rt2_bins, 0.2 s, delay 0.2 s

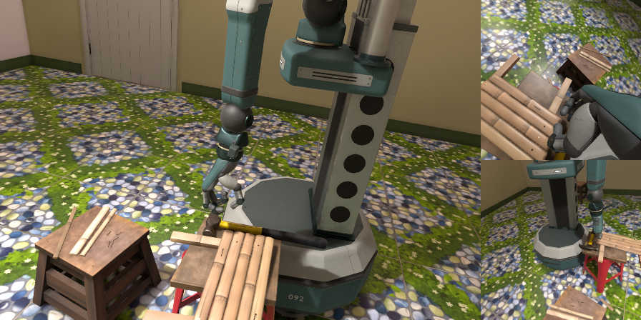R 229 368 458, -53 23 -82, 83 -8 -56, 10, tips 18 29 106, 18 65 108, 6 43 74. Camera 171 1088 976, 6 -89 -46, -99 -12 10

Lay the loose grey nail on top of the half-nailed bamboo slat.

1 128 128 128 128 128 128 228 128 128 128 128 128 128 128 128 128
